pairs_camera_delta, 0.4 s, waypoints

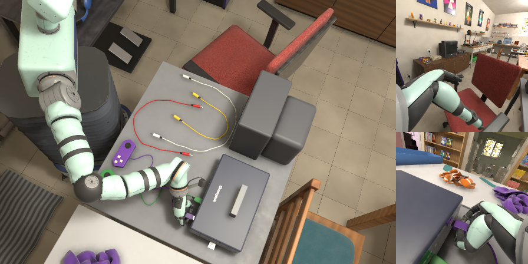R -29 304 1250, 39 53 75, -42 83 -37, 6, tips 12 26 90, 15 52 92, 6 38 53. L -120 -593 1405, 41 83 38, -82 52 -23, 81, tips 13 10 103, 18 -89 104, 3 -89 105. Base. Camera 1305, 5 -39 -92

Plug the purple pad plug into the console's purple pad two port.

R: position x=+7 y=+2 z=+0 rotation rx=+0.0 ry=+0.0 rz=-0.1 grip=-6 thumb thumb_x=+5 thumb_y=+17 thumb_z=-9 index index_x=+4 index_y=-18 index_z=-11 middle middle_x=+0 middle_y=+0 middle_z=+0 | L: position x=+1 y=+0 z=+0 rotation rx=+0.0 ry=-0.1 rz=+0.0 | base forward=+0 left=+0 turn_left=+0.0
